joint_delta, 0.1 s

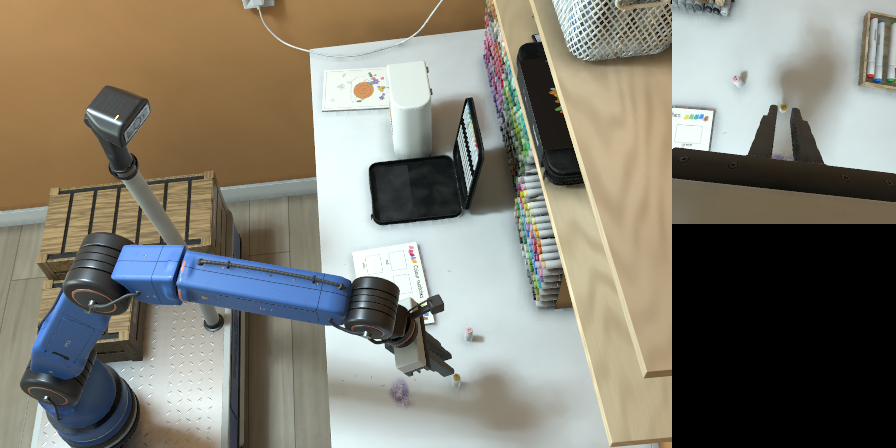R joints -75 26 69 8 58 162, 469 816 99, 0 46 -89, 100 1 1, 21. Camera 1151 712 1544, -58 -5 -81, 6 99 -10

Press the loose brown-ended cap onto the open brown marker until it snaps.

R497517505501477500509
